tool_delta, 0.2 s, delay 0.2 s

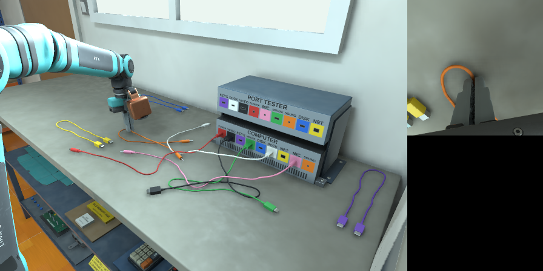R -269 445 907, 8 99 -12, 81 0 59, 3. Base. Camera 465, 1 46 89, 100 -1 0

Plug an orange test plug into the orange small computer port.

R580492491500500498498 B500500500
